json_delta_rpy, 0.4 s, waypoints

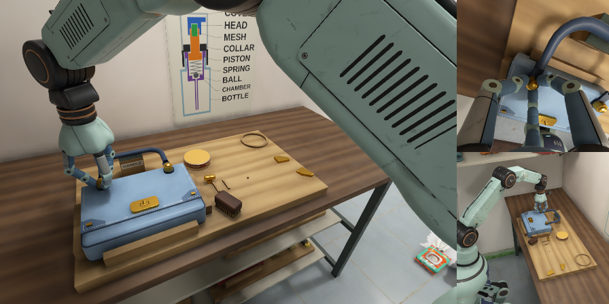R 490 338 107, -1 0 -100, -12 -99 0, 15, tips 0 -16 146, 13 8 146, -13 8 146. Base. Camera 12 278 462, 73 -40 -56, -45 -89 4

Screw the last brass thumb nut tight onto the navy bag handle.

{"arm": {"position": {"x": -0.5, "y": 0.7, "z": 0.0}, "rotation": {"roll": -0.2, "pitch": -0.1, "yaw": -30.1}, "grip": 0.00, "thumb": {"thumb_x": 0.0, "thumb_y": 13.9, "thumb_z": -7.2}, "index": {"index_x": -18.4, "index_y": -11.0, "index_z": -11.7}, "middle": {"middle_x": 17.6, "middle_y": -11.9, "middle_z": -11.1}}}
